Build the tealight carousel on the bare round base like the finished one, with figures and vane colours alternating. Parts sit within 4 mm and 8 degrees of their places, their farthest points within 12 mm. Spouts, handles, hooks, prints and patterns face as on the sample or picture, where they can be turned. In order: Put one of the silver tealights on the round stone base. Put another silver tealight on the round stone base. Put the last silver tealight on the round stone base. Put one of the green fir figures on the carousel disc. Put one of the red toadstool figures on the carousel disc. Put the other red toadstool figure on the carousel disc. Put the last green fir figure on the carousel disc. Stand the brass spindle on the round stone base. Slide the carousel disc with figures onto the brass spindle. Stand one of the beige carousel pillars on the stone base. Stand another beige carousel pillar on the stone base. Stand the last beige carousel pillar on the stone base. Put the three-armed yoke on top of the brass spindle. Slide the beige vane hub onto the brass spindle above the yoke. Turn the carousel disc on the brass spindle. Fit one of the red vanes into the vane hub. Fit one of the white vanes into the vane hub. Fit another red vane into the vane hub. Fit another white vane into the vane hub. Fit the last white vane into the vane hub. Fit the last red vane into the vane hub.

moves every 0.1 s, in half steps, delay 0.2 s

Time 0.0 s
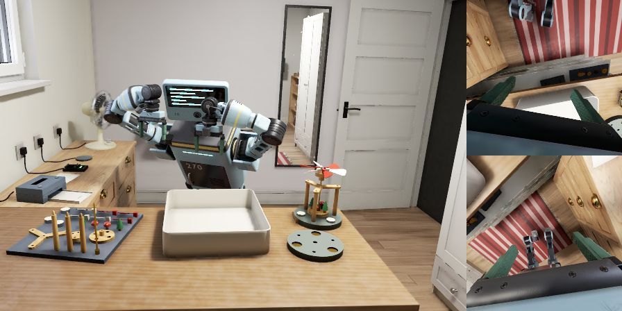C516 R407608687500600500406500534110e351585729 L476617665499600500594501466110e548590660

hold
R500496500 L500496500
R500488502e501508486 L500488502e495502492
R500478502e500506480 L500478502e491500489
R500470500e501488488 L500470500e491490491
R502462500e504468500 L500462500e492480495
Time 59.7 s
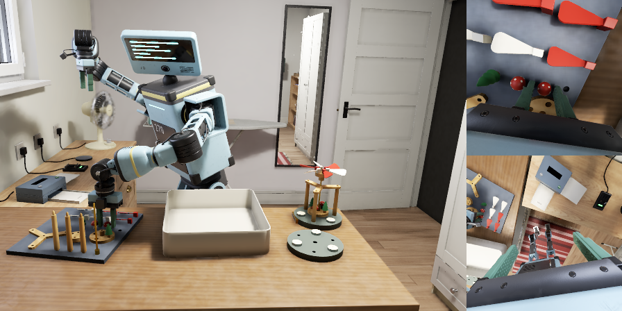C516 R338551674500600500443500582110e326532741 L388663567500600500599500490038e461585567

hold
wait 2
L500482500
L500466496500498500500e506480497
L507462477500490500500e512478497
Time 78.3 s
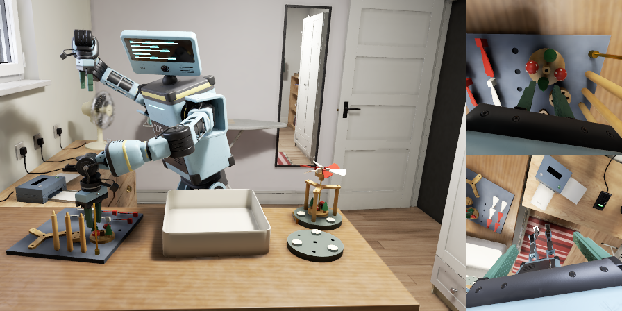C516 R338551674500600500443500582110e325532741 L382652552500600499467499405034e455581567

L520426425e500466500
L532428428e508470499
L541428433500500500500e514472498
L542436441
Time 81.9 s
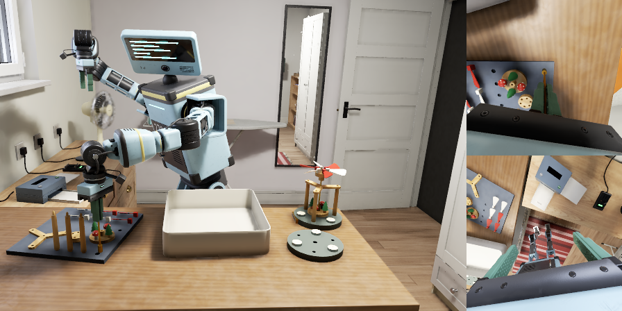C516 R337551675500600500443500582110e326532741 L398636524499600500467499406004e461575566

L611498486
L611498486
L611498486
L609496486
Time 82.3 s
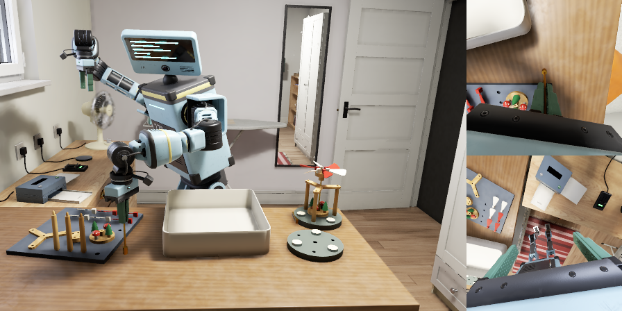C516 R338551674500600500443500582110e326532741 L420635521498600499467499406004e480574566

L609496484
L609498484
L609498486
L609496486
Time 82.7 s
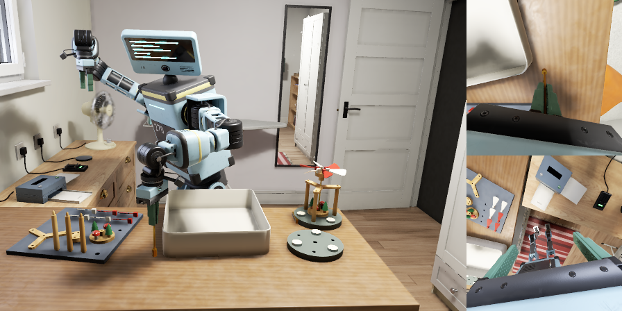C516 R338551674500600500443500582110e326532741 L444635517498600499467499406004e498574570

L611496484
L611496484
L609498488
Re500498500 L610498492e544504529
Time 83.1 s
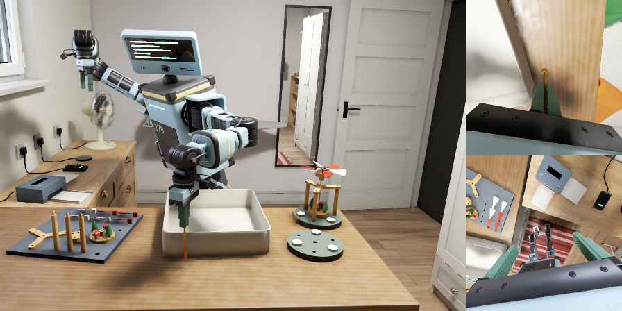C516 R338551674500600500443500582110e326532741 L468634514498600499467499406004e512573576

L611496500e544508529
L611496506
L612496512500500498500
L609496518
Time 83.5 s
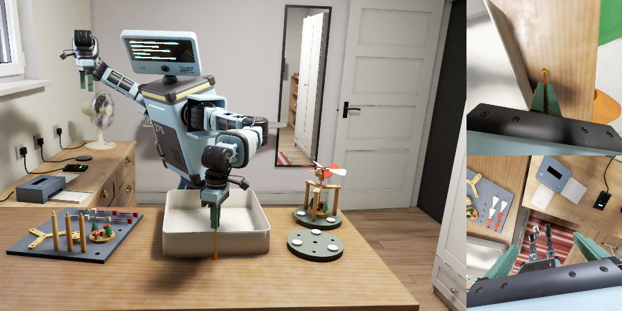C516 R338551674500600500443500582110e326532741 L492634513498600499467499406004e522573583

L605496524
L606496530e541504542
L605496537
L601498543
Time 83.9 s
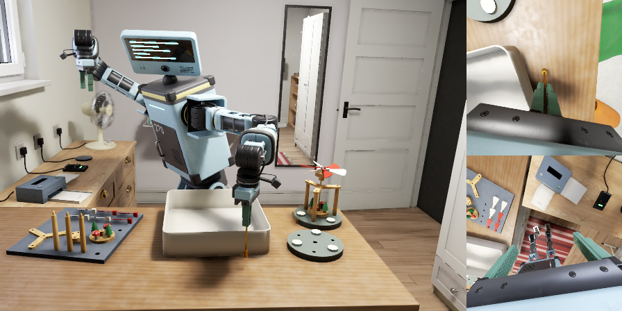C516 R338551674500600500443500582110e326532741 L516633517499600499467499406004e531573592

L598498551
L597496556
L595496556e532504555
L593496558
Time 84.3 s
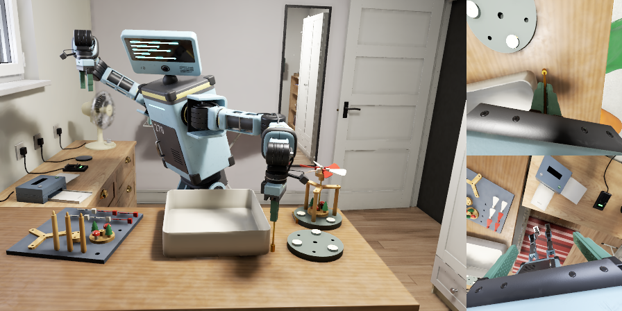C516 R338551674500600500443500582110e326532741 L538633527499600499467498406004e540573603

L593498558
L595496558
L593498558
L585500555
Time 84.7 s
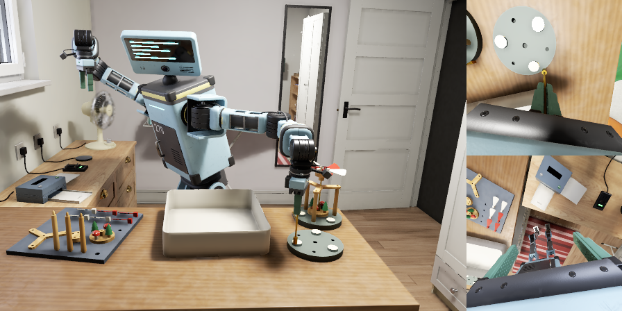C516 R338551674500600500443500582110e326532741 L559633539499600498467498406004e546573615

L565510541502500500500
L543518527
L521514512
hold
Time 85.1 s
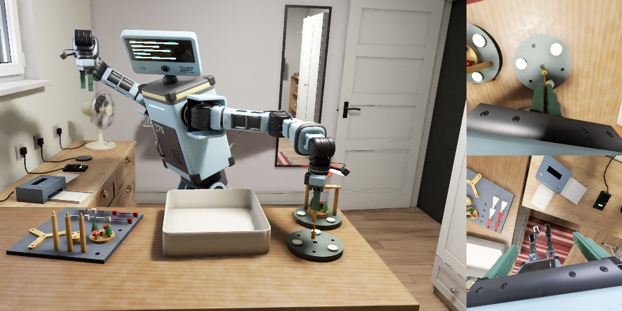C516 R338551675500600500443500582110e326532741 L575634550499600499467499406004e549573622

hold
hold
hold
hold
hold
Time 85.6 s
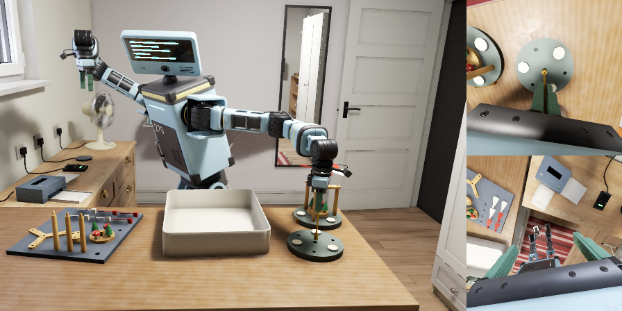C516 R338551674500600500443500582110e326532741 L577635551499600499467499406004e549574623

L500502500
L498506500498500502500
L498508498
L498508500
L500510500
L500510500
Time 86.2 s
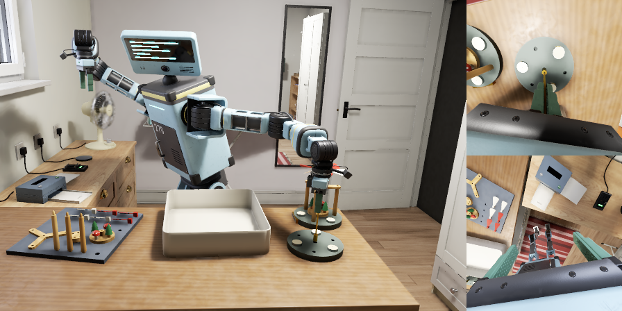C516 R338551674500600500443500582110e326532741 L577637551498600498467498406004e549575623

L500510500
L500510500
L500510500
L500508500
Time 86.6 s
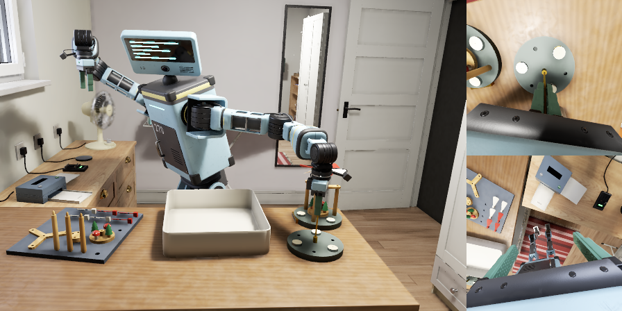C516 R338551674500600500443500582110e326532741 L577639551498600498467498406004e549576623

L500508500
L500510500
L500508500
hold
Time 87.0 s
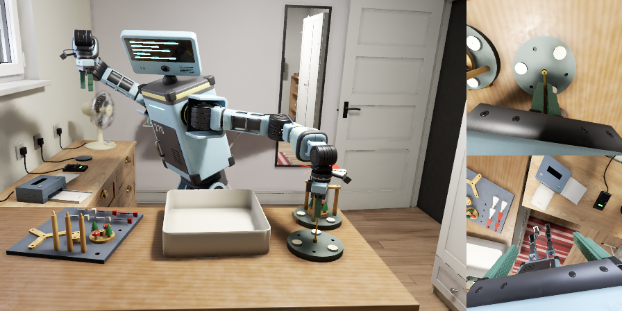C516 R338551674500600500443500582110e326532741 L577641551498600498467498406004e549577623

hold
L500502500500500500518
hold
hold
hold
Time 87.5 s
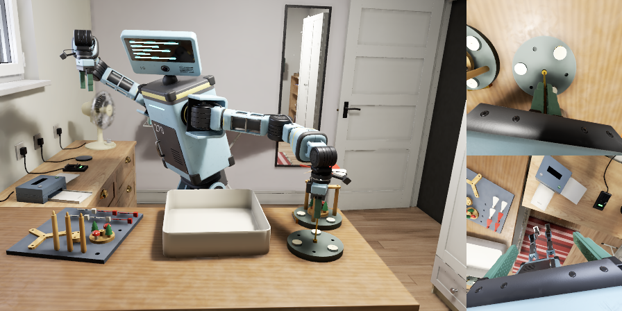C516 R338551674500600500443500582110e326532741 L576641551498600498467498406007e549577623

L494498501
L485494506
L475492509
L469490512
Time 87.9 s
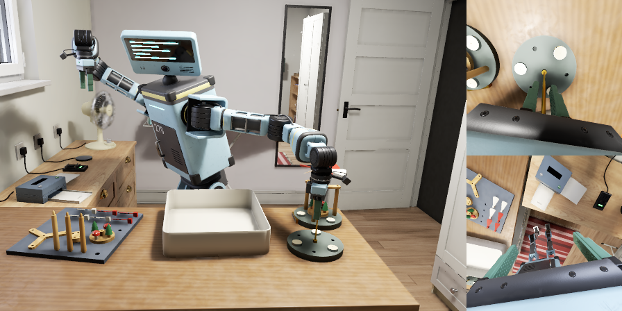C516 R338551674500600500443500582110e326532741 L576642551498600498467498406022e549577623

L461482508500504498500
L452468505498514496500
L432470500495526492540e507488525
L405484497495536489540e504492522
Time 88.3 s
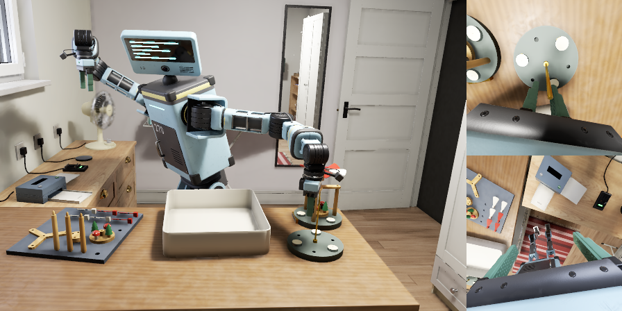C516 R338551674500600500443500582110e326532741 L569639553499600498466498406022e551575628

L387498495492544487540e504492514
L381504495491546489540e501494506
L381504495491546489540e500496496
L381504495489546489528e496498486
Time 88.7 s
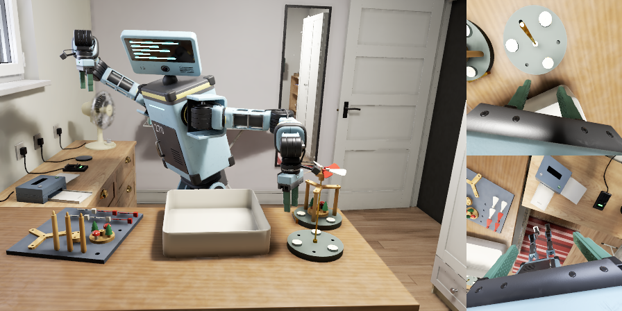C516 R338551674500600500443500582110e326532741 L550635552506600493443498418060e552572633

L379504493487548491500e496498478
L377506494487548491500e492500469
L376504492487546493500e489502459
L377504494487546495500e487504453
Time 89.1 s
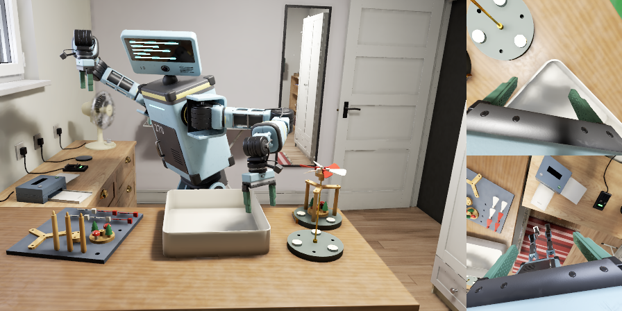C516 R338551674500600500443500582110e326532741 L524636551511598481418498443102e551572630

L377504494485546496500e484506449
L377504494484546498500e480506444
L375504494484546500500e473506437
L373502496484546500500e468504431
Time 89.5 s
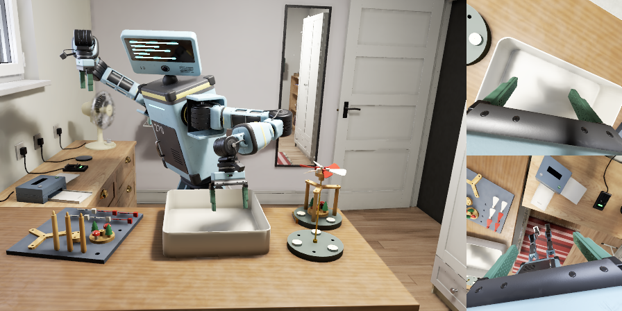C516 R338551674500600500443500582110e326532741 L497636550507594468403498474102e548572620

L373502496484546500500e462506428
L373504496484546502500e454506427
L373504496484546504500e450506429
L373502496485548506500e444504432
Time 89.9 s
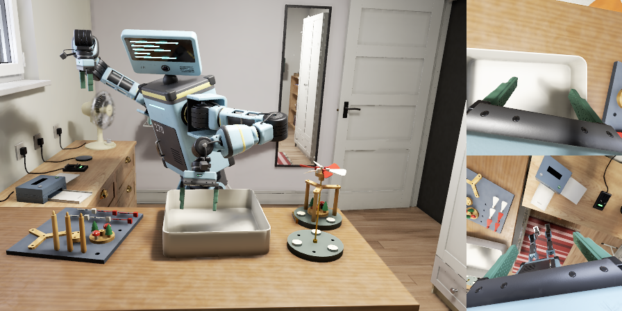C516 R338551674500600500443500582110e326532741 L470637549495589456400499509102e541573605

L371502498485548508500e440504434
L371504500487546508500e439504436
L371502500487546510500
L371502500487546510500
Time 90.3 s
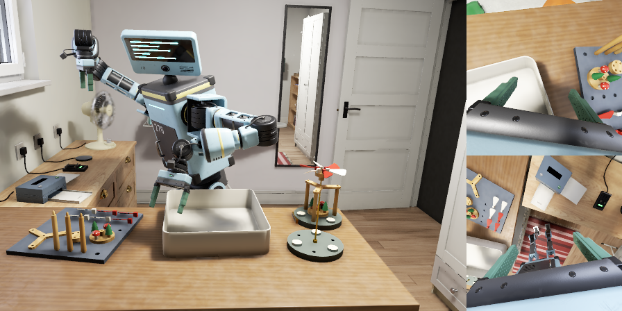C516 R338551674500600500443500582110e326532741 L441637548475583451410499544102e529574590

L373502502487546511500
L373504502489546513500
L378510504491544513500
L388522502491542513500
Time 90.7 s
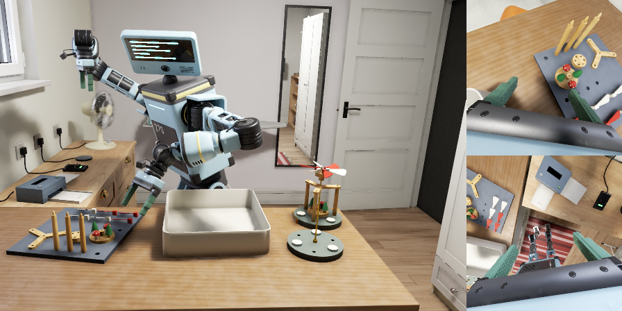C516 R338551674500600500443500582110e326532741 L413638548453576455430499572102e513575577

L414534502493532511500
L452544501497518506500
L482536500500508502500
L496516500
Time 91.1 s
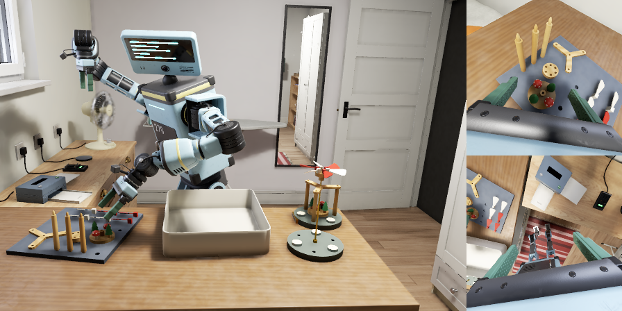C516 R337551674500600500443500582110e326532741 L389642549435569468455499589102e497577570

hold
hold
hold
hold
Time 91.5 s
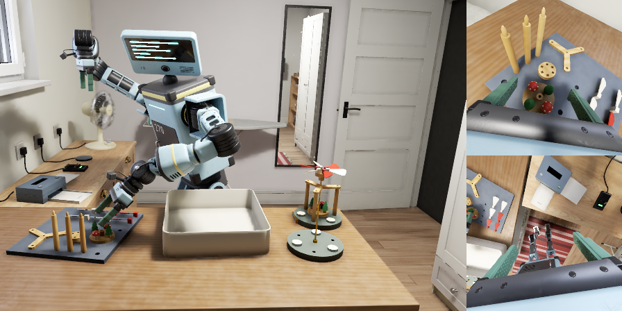C516 R338551674500600500443500582110e326532741 L387647549433568470458499591102e494579569

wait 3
L502520498498500502500
L504542498e488510497
L504558500
L500558498
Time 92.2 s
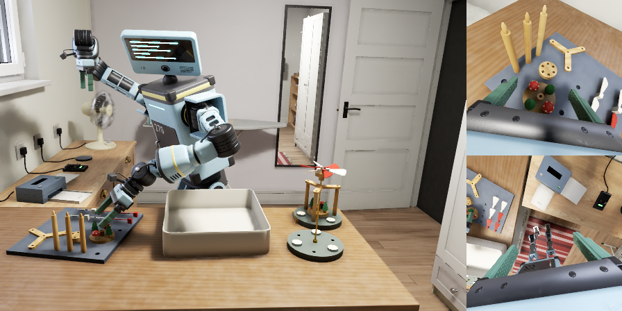C516 R338551675500600500443500582110e326532741 L387650549433567469458499591102e494580569

L500554500
L500542500
L502524500
hold
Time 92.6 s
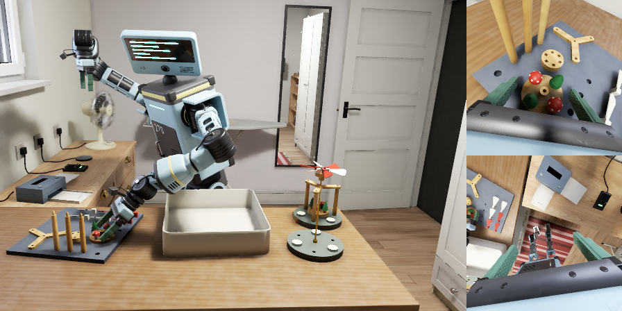C516 R338551674500600500443500582110e326532741 L387661549432567469458499591102e490584568

hold
L500500500500498500475
hold
hold
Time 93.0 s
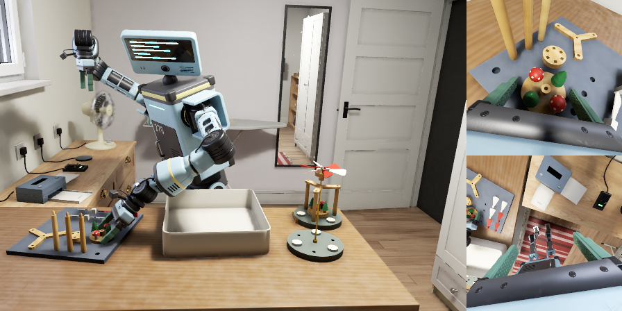C516 R338551674500600500443500582110e326532741 L387663549433567469458499591102e489585568

hold
hold
hold
L504472500
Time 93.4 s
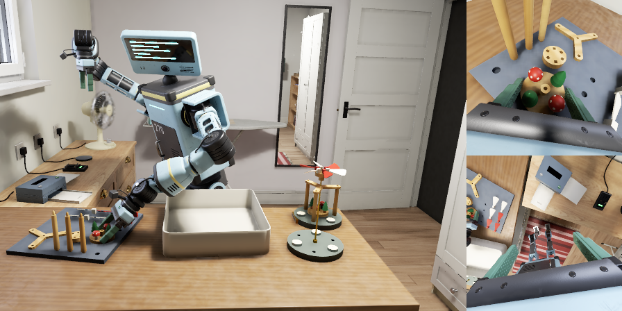C516 R338551674500600500443500582110e326532741 L387663549433567469457499590083e489586568

L514440498500496500500
L538418498500488500500
L566414497500478498500
L594424494500470500500
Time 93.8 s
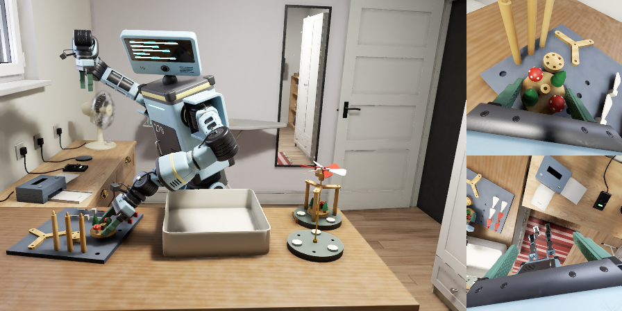C516 R337551674500600500443500582110e326532741 L389655549433567467455499589083e492583569

L614442493500464500500
L626460492500460500500
L628472494498458500500
L630478494498458500500e586488569
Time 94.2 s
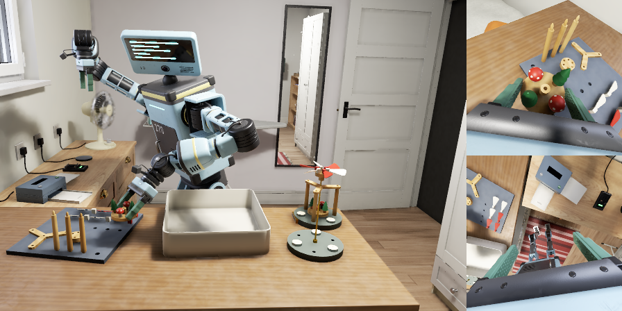C516 R338551674500600500443500582110e326532741 L411640548443567453435499576083e512576576

L632478493500458500500
L632480493500458500500
L634482495500458500500
L634480495500458500500e563484592
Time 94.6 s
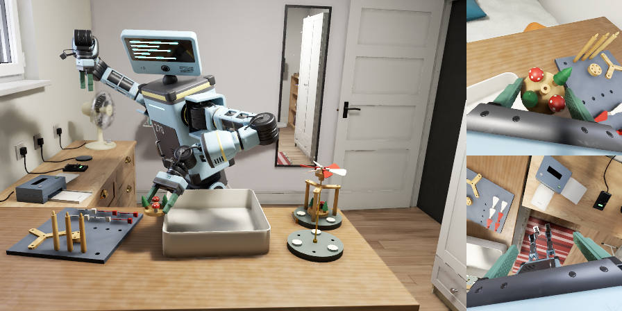C516 R338551674500600500443500582110e326532741 L440635546461567437415499552083e531573591

L633480497500458500500e553486593
L633480497500458500500e544484592
L633480497500458498500e536482591
L635480497500458498500e528480585
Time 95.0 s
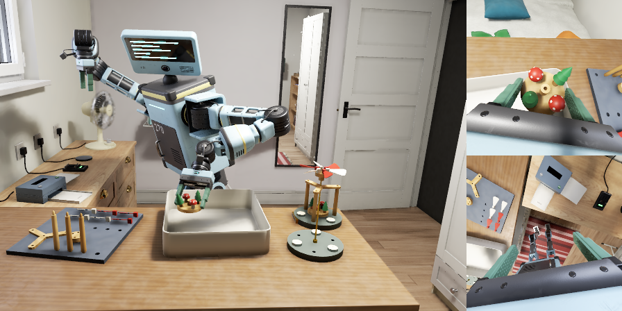C516 R338551674500600500443500582110e326532741 L469631546482567428403499523083e545568611

L635480499500458500500e519480580
L635478499500458500500e516480575
L633480499500458500500e509482563
L619482501500462500500e506484550
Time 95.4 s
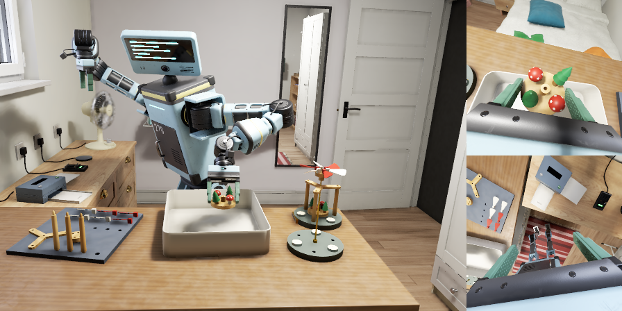C516 R338551674500600500443500582110e326532741 L499627546505568427400498492083e551564630

L605484502500468498500e500480536
L599484501500470498500e487434511
L597486501500470500500e470386485
L595486502500470500500e456374469
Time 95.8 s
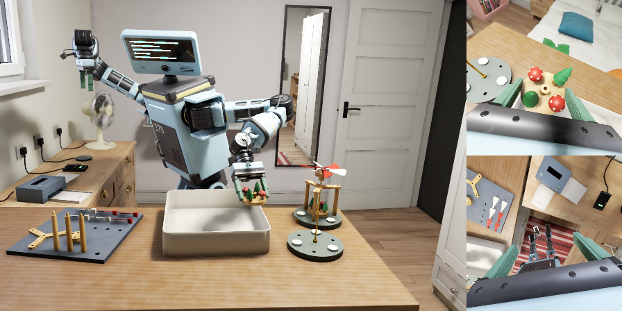C516 R338551674500600500443500582110e326532741 L524623546525568431406499465083e552560642

L601486503500468500500e452394465
L613484503500464500500e456422469
L607482504500466500500e474456481
L587486504500472500500e489482489
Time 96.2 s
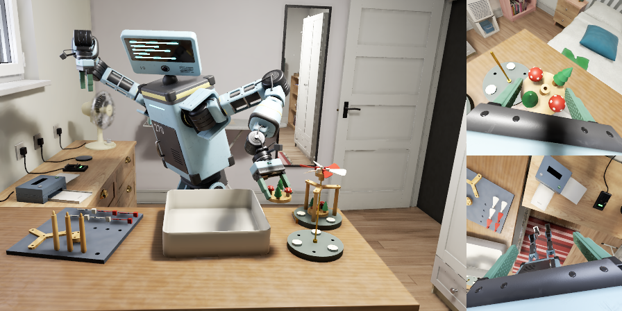C516 R337551674500600500443500582110e326532741 L546620546540568439417498444083e544536637

L559492503500482500500e495494492
L534494502502490498500e498498496
L516496502502494498500e498500498
Le500500498
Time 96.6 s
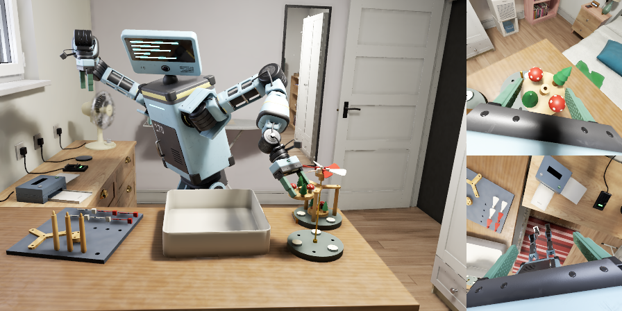C516 R338551674500600500443500582110e326532741 L563618547550568447429498430083e540530634

L500500500
hold
hold
hold
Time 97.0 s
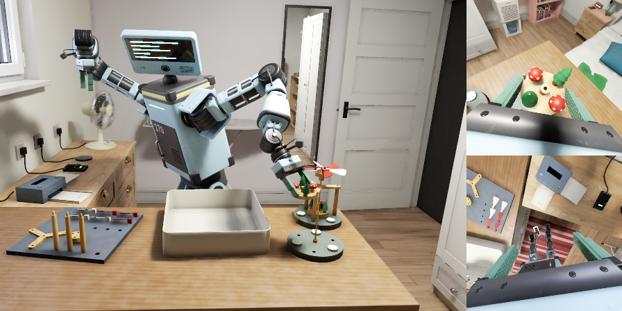C516 R338551674500600500443500582110e326532741 L564618547552568448430499429083e540530634

hold
hold
L518500502498500502500
L537500506e494492503
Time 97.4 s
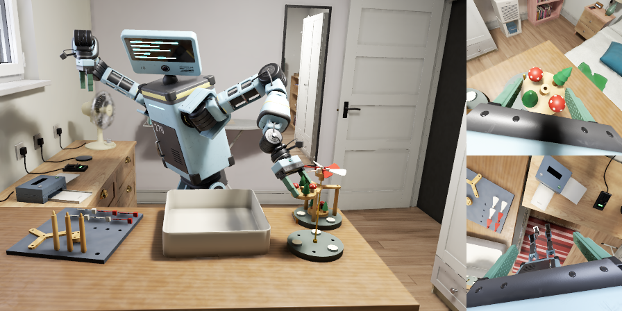C516 R338551674500600500443500582110e326532741 L564618547552568448430499429083e540530634

L551502508e492488497
L555502510e496494496
L549500509e500500502
L537500506e502502502
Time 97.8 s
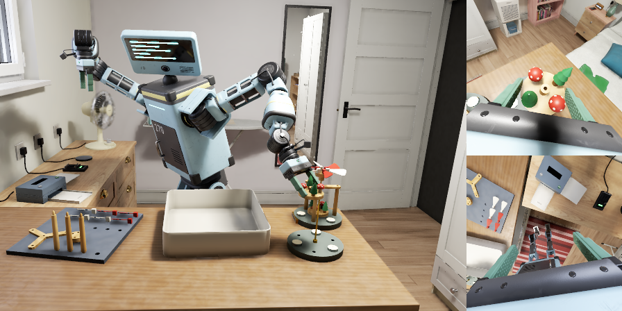C516 R338551674500600500443500582110e326532741 L572618548551568448430498429083e539529634

L521500504e502502502
Le500502500
hold
hold
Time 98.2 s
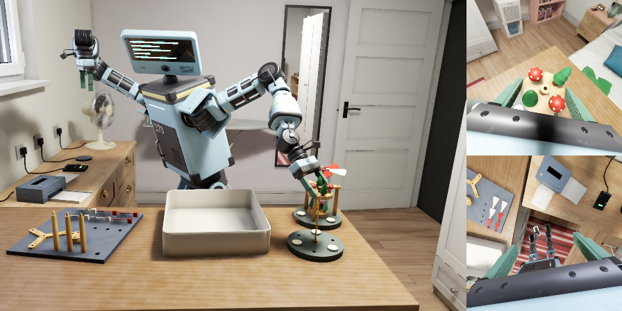C516 R338551674500600500443500582110e326532741 L579618549551568448430498429083e540529634

hold
L500504500
L500508500
L500508500
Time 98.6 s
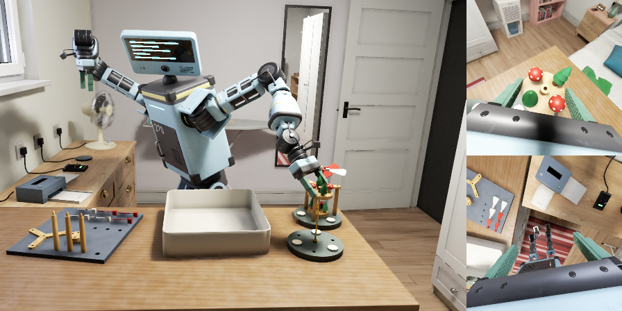C516 R338551674500600500443500582110e326532741 L579618549551568448430498429083e540529634

L500508500
L498508500
L498510500
L500500500500500500500
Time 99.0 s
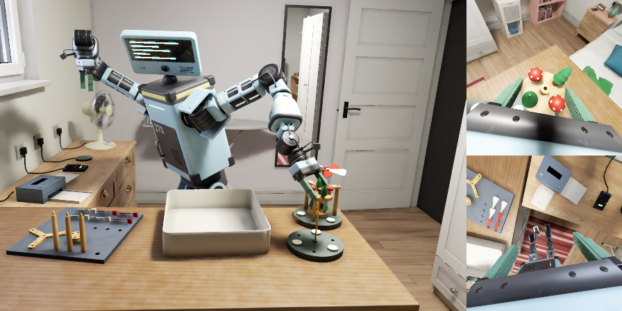C516 R338551674500600500443500582110e326532741 L579620549552568447430498429083e540530634

hold
hold
hold
hold
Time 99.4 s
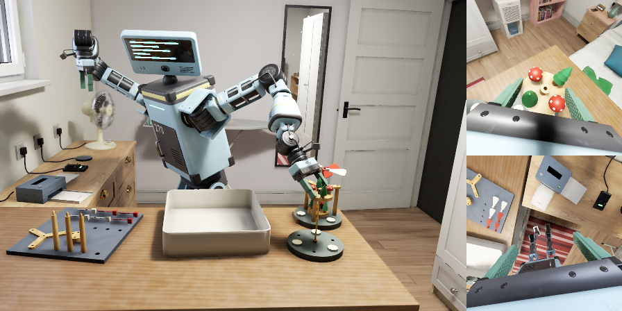C516 R338551674500600500443500582110e326532741 L579620549551568447430498429083e540530634

hold
L498498498
L488492497
L472484497e485478494
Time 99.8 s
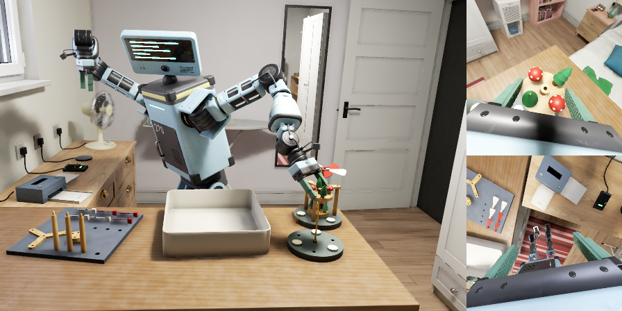C516 R338551674500600500443500582110e326532741 L579620549552568447430498429083e540530634

L453486495e483478490
L439494493
L445500494
L461500494
